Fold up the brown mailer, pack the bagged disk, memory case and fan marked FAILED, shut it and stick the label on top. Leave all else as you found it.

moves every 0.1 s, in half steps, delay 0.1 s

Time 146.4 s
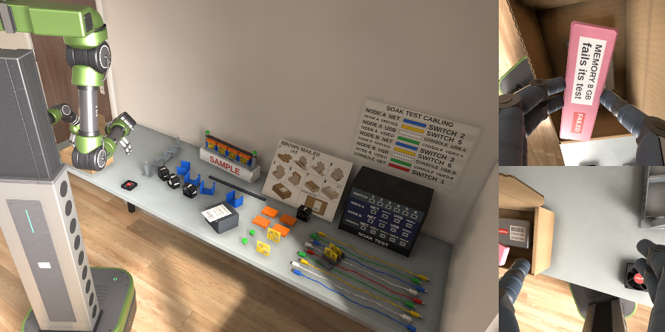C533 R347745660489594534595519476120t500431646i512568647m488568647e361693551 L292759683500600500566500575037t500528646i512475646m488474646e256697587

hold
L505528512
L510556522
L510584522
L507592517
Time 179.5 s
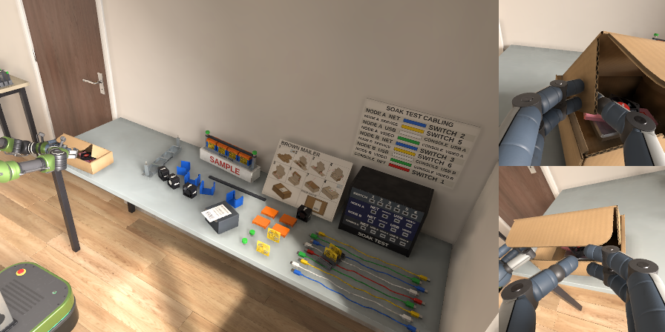C533 R293745648510544589595521478005t500488644i512510645m488511646e270694522 L266763691573511567568492427000t500510646i512494645m488494646e190696612

R503430570452506531500t500497502i500503501m500502501
R518440590448506532500 L499500497
R523452612441508536500
R521464634436508538500
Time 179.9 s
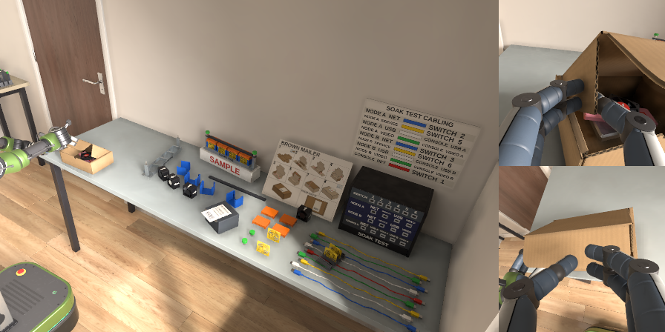C533 R293735659504566575591529469009t500486645i512512646m488512646e275696529 L266763691573511567568492427000t500510646i512494645m488494646e190696612

R505492650431510539500
R489520656434510538500 Lt500479488i500507497
R477552633446508531500
R475572601462506522500
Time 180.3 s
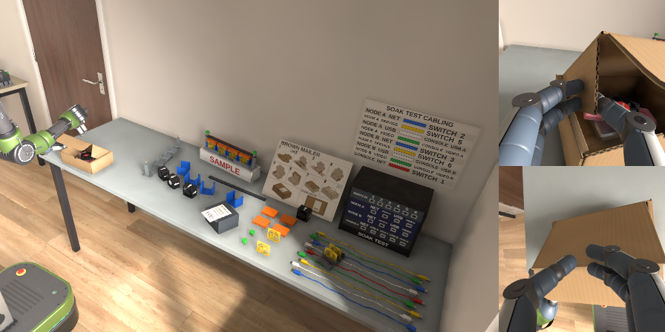C533 R294735681491588547582534454010t500486646i512513646m488513646e286696560 L266763691573511567568492427000t500510645i512494645m488494646e190696611

R479570554
R481556515
R489534494
R495516490499500502500
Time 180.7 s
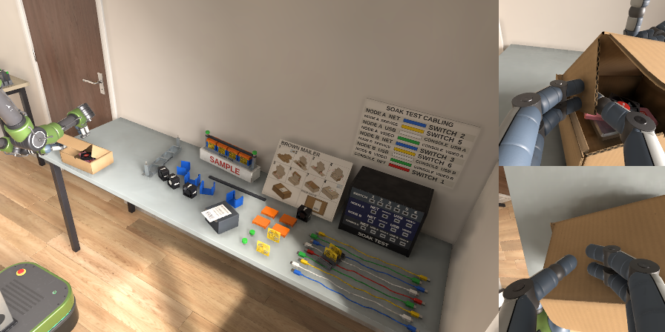C533 R291746690485592536579533448010t500486646i512513646m488513646e290691578 L266763691573511567568492427000t500510645i512494645m488494646e190696611

R498506493
hold
hold
hold
hold
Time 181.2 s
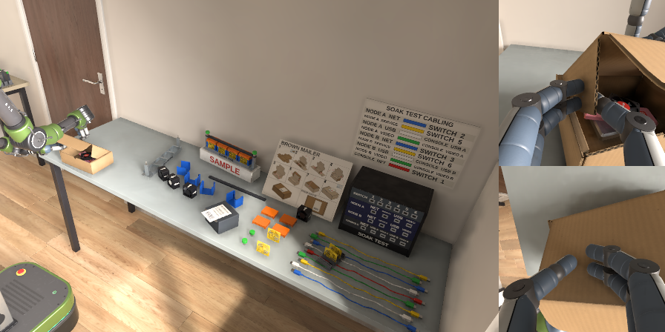C533 R290747690484592536579533448010t500486646i512513646m488513646e290691578 L266763691573511567568492427000t500509645i512494645m488494646e190696611

L501496498i500506498m500513494
Rm500501501 L503496499
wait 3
Lt500488494i500504499m500507497
Rm500502501 Lt500499500i500501500m500501500
Lt500501500i500499500m500499500
Lt500502500i500497500m500497500
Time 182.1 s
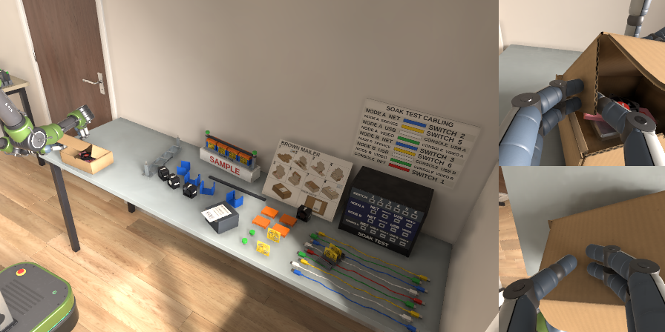C533 R290747690484592536579533448010t500486646i512513646m488513647e290691578 L267763691573511567568491427000t500511646i512494645m488493646e190696611

Lt500503499i500496500m500496500
Lt500507499i500492500m500491500
Li500490501m500490501
Lt500504500i500492501m500491500
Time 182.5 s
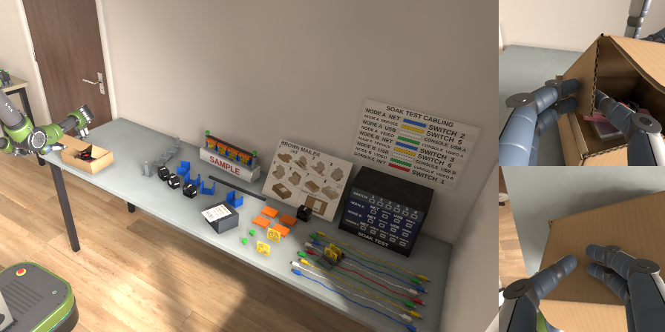C533 R290747690484592536579533448010t500486646i512513646m488513647e290691578 L267763691573511567568491427011t500516645i512488645m488487646e190696611

Li500496501m500496500
L499498497i500499501m500499500
L488496486m500501500
Rm500503501 L461492463
